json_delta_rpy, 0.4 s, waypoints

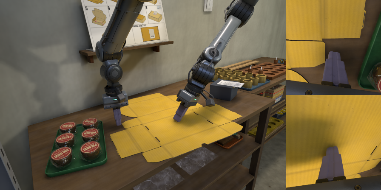R 328 140 19, 36 30 -89, 0 95 32, 0. L 508 310 28, -3 1 -100, 59 81 -1, 0. Base. Camera 2 729 390, 61 -70 -36, -77 -63 -7

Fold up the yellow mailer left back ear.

{"right": {"position": {"x": -0.4, "y": 1.0, "z": -8.1}, "rotation": {"roll": -0.1, "pitch": 0.0, "yaw": 0.0}}, "left": {"position": {"x": -5.2, "y": -4.1, "z": -15.0}, "rotation": {"roll": 0.1, "pitch": 0.0, "yaw": -0.4}}, "base": {"forward": 0.0, "left": 0.1, "turn_left": 0.0}}
